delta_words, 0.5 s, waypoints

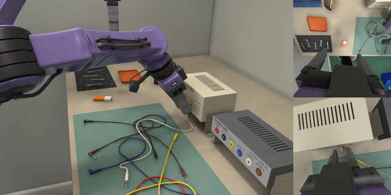R 105 341 649, 48 87 15, 30 0 -95, 30. L -103 146 833, 0 100 0, 11 0 -99, 94. Camera 400, 0 44 90, 100 0 0

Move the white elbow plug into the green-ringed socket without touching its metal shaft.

R right 2 down 2 away 1 tipaway 0 close 30 L right 0
